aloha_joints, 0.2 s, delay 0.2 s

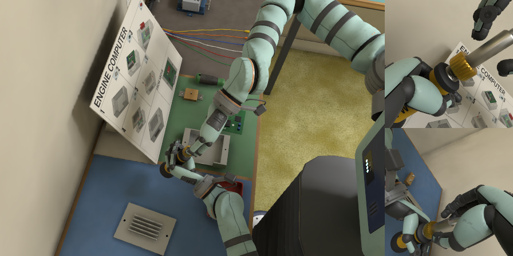R joints 81 64 -69 125 74 -49 24, 469 -52 1024, 40 7 -91, 24 95 18, 24, tips 13 21 104, 18 57 105, 4 58 105. L joints 36 17 -54 92 98 37 0, 521 -84 956, 37 -92 13, -91 -39 -15, 0, tips 12 -40 100, 17 -35 102, 3 -37 102. Torso joints 249. Base. Camera 458 321 1736, 3 -51 -86, -98 -17 6
[0.629, 0.303, -0.946, 1.606, 1.709, 0.653, -0.006, 0.00, 0.012, -0.040, 0.100, 0.017, -0.035, 0.102, 0.003, -0.037, 0.102, 1.422, 1.110, -1.205, 2.173, 1.288, -0.859, 0.414, 0.29, 0.013, 0.021, 0.104, 0.018, 0.057, 0.105, 0.004, 0.058, 0.105, 0.249, 0.000, 0.000, 0.000]

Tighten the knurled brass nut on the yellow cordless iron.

[0.630, 0.304, -0.946, 1.607, 1.715, 0.652, -0.011, 0.00, 0.026, -0.069, 0.080, 0.014, -0.009, 0.082, 0.005, -0.028, 0.096, 1.512, 1.010, -1.258, 1.822, 2.132, -0.979, -0.261, 0.46, 0.013, 0.014, 0.104, 0.018, 0.065, 0.105, 0.004, 0.064, 0.105, 0.249, 0.000, 0.000, 0.000]
